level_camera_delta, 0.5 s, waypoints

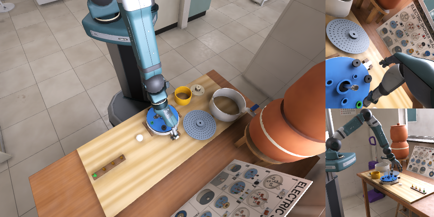R 20 643 293, -21 98 0, 69 15 -71, 96, tips 15 -14 122, 24 105 125, 6 106 125. Base. Camera 748, 1 86 52, 100 -2 0

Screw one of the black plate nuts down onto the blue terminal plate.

R498484486499385552500t500501501i500501500m500500500
